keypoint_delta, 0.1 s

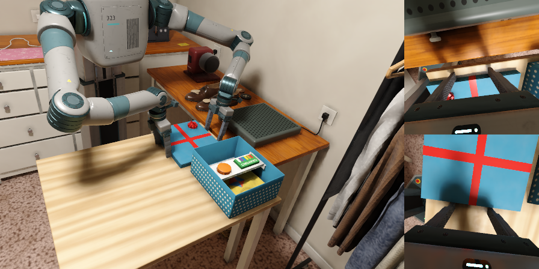R -84 750 978, 14 99 8, 53 0 -85, 98. L 142 749 1121, -14 99 -9, 53 0 -85, 99. Base. Camera 765, 7 56 83, 99 -12 0

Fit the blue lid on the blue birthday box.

R505500503502499502502499502 L495500496497500499497500499 B500500500
